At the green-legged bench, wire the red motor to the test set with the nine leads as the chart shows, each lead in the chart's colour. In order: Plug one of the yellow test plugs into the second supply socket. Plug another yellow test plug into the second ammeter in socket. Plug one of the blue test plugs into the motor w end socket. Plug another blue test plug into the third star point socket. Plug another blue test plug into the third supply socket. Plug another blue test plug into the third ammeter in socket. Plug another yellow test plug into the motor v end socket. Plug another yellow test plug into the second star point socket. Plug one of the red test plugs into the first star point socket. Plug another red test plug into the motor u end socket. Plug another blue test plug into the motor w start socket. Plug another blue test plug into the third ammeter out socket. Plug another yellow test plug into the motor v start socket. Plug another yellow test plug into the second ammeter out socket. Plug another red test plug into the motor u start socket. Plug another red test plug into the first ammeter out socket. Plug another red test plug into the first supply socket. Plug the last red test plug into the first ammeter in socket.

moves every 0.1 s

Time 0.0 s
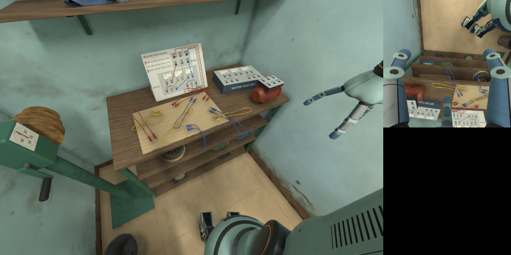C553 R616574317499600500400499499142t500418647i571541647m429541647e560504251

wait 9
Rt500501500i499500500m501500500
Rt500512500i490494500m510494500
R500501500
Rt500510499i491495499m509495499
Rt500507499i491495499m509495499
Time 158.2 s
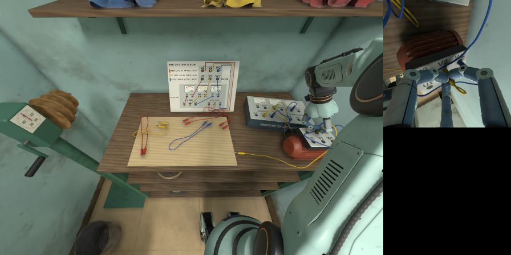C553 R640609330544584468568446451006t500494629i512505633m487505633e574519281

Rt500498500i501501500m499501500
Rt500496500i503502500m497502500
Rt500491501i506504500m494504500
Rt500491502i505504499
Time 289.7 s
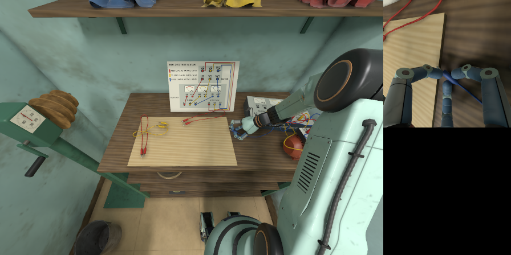C553 R562649356450583525574556464019t500482633i515509632m485509633e573527292

R500506500
R500506500
R500500500
hold
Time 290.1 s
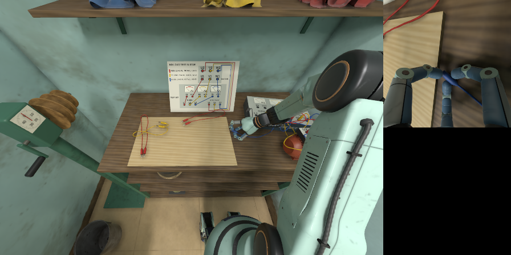C553 R562649356450583525574556464019t500482633i515508632m485508632e573528293

Rm499502500
Rm499501500
hold
hold
R500501500
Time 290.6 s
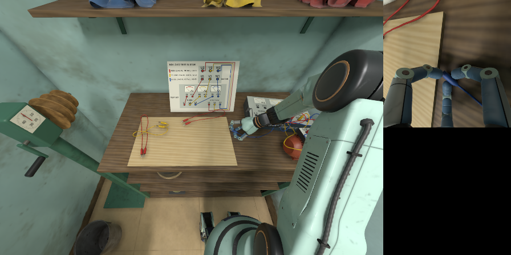C553 R562650356450583525574556464019t500482633i515508632m485508632e573528293

R500502500
hold
R500502500m499502501
hold
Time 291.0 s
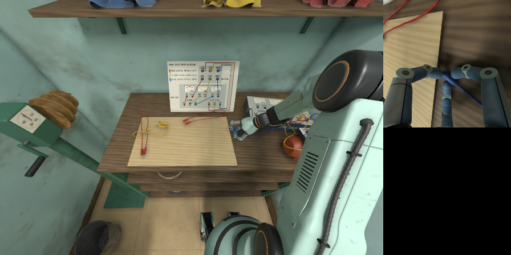C553 R562650356450583525574556464019t500482633i515508632m485508632e573528293

Ri500501500
Ri496498500m503500501
R500501500500499500500m504499501
Ri496498500
Ri495498500m505498500
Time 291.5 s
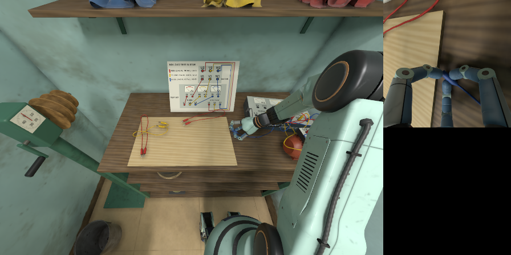C553 R562650356450583524575556464015t500482633i512506633m487506633e573528293

Rt500502499i498499498m502500498
Rt500504498i495498496m505498496
Rt500507496i493497494m508497494
R502500499
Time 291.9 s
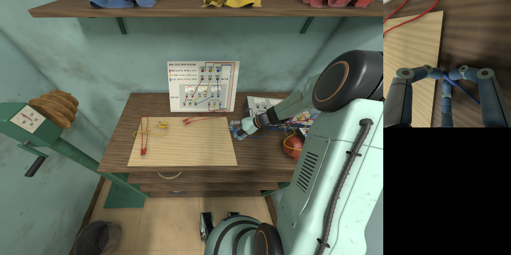C553 R562650356449583524575556464013t500483632i511506632m488506632e573528293

R504500498i493496495
R504500498
R503500499
R502500499
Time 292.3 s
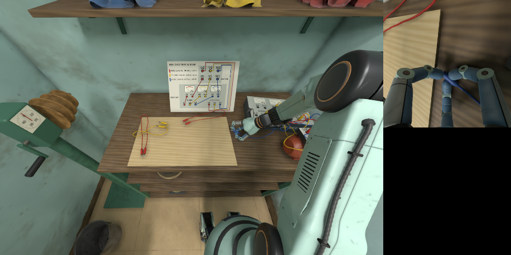C553 R564650356450583524575556464012t500484632i511505632m488506632e574528293

hold
R500501500
R500500500
R500498500
R500494500
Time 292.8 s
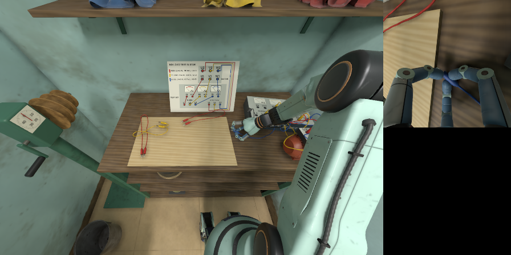C553 R564649355450583524575556464012t500484632i511505632m488506632e574528293

R500487500
R500481500
R500478500
R500480500
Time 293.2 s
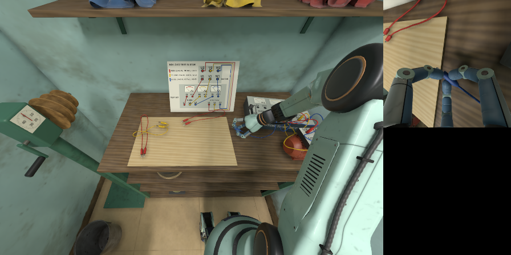C553 R564642355450583524575556464012t500484632i511505632m488506632e572524289

R500487500
hold
hold
hold
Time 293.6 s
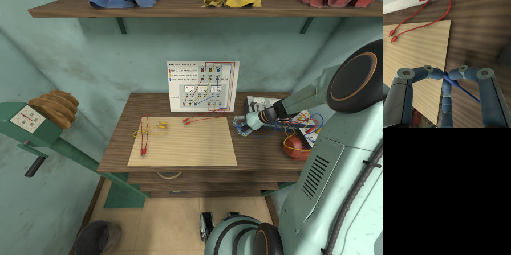C553 R564639355450583524575556464012t500484632i511505632m488506632e572522287

R500510499
R501519498500499501500
R501522498i492498495m507496496
R501519497
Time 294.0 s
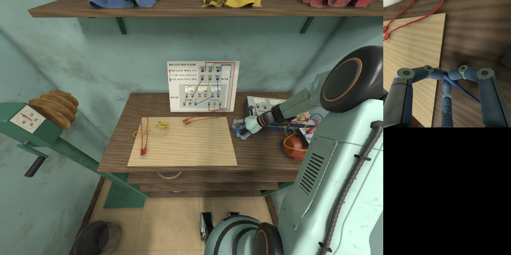C553 R564646355448582524575557465012t500484632i511506632m488506632e573526290

R500513497
R500507499
hold
hold
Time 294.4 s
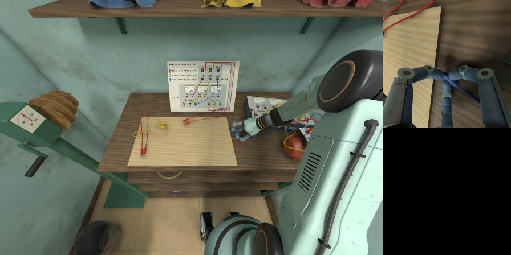C553 R564649354448582524575557465012t500484632i511506632m488506632e574528292

hold
Rt500502499i496498498m504498498
Rt500500501i499500500m501500500
R500499500t500498500i502501500m498501500
R501497500t500498500
R502492500
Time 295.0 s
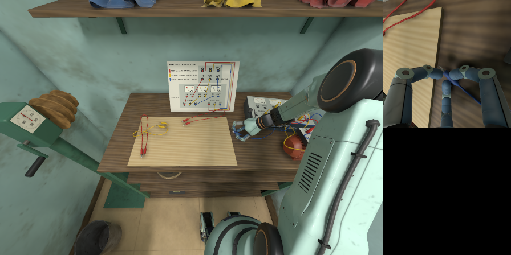C553 R565648354449582524575557465015t500483632i513507632m486507632e574527292

R504488498i502502500m498501500
R513485494m499502500
R521484490
R516489493i501501500
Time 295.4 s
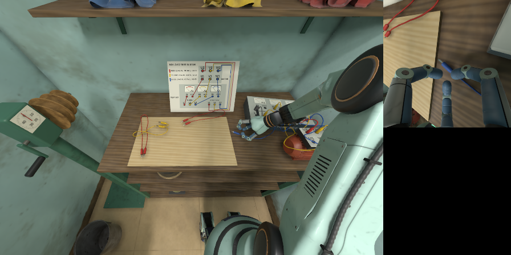C553 R571642351449582524575557465018t500482632i514508632m485508632e575524288

hold
hold
hold
hold
R499502500
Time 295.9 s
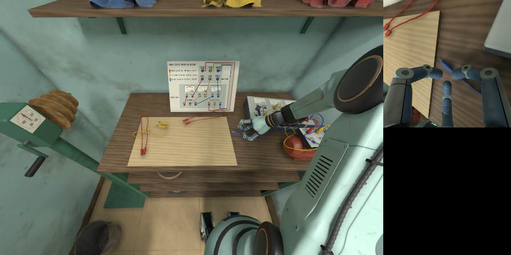C553 R571641351449582524575557465019t500482632i515509632m485508632e576524287

R497503501
R496504502
R495504502500500499500
R495503502
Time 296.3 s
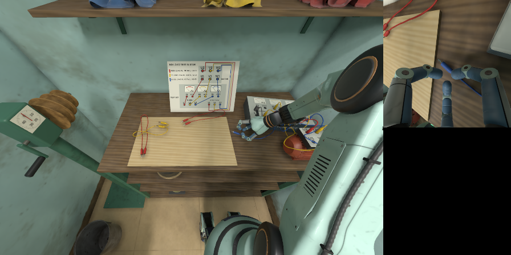C553 R570643352449583524575556465019t500482632i515509632m485508632e575524288

R496503502
R497504501
R496504501
R496503502
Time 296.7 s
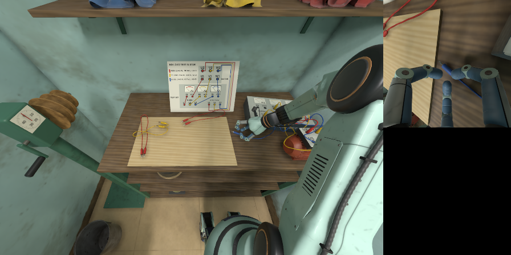C553 R568645352449583524575556465019t500482632i515509632m485508632e575525289

R496503502
R496504502
R496504501500501500500
R496504501
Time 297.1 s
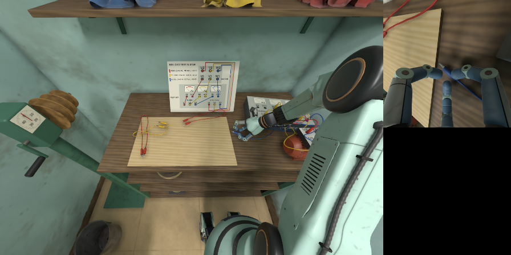C553 R566646353449583524575556465019t500482632i515509632m485508632e574526290

R497505501
R498505501
R499505501
R499505501
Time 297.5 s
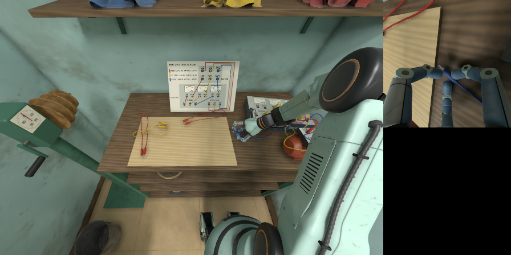C553 R565648354450583524575556464019t500482632i515509632m485508632e574527291

R499505500
R499506500
R500506500
R500499500i501501501m499501501
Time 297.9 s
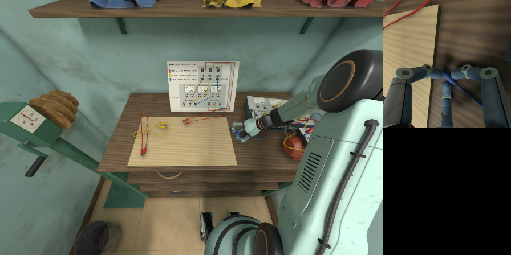C553 R565650354450583524575556464018t500482632i515507632m485507631e574528293

hold
Rm499502501
hold
R500500500m500501500
hold
R500501500
R500502500
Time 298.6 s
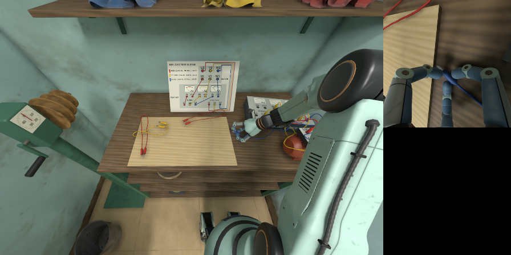C553 R565650354450583524575556464020t500482632i516509633m485509632e574527292

Rm500501501
hold
Ri499500500
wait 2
Rt500505500i495498500m505498500
hold
Rt500505500i495498500
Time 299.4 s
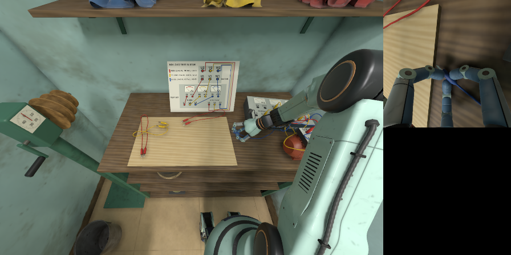C553 R565650354450583524575556464012t500486632i512507633m488506633e574528292

Rt500504500i499500500m500501500
Rt500500499i498499499m502500499
Rt500501498i495497496m506497496
hold
Rt500502499i494497496
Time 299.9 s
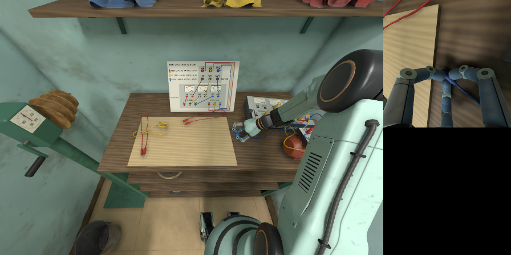C553 R565650354450583524575556464010t500488631i512505633m488505632e574528292

R500498500t500502499i493498496m507498496
R500493500t500503500
R500486500t500503499i492497495m508497495
R500481500i491497494m509497494
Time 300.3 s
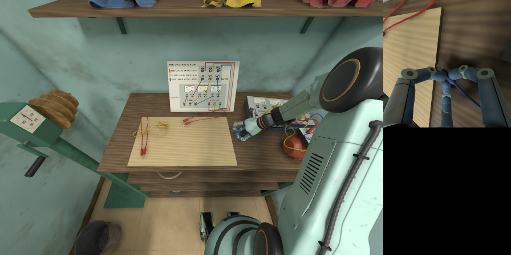C553 R565647354450583524575556464008t500490630i512505633m488505633e574526290

R500479500i490497494m510497494
R500480500
R500487500t500501500
Ri490497493m510497493
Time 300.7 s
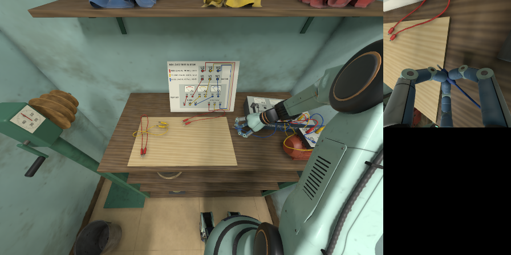C553 R565639354450583524575556464008t500491630i512505633m488505633e572522286

hold
Rm511498493
R500499500t500500501
R500492500
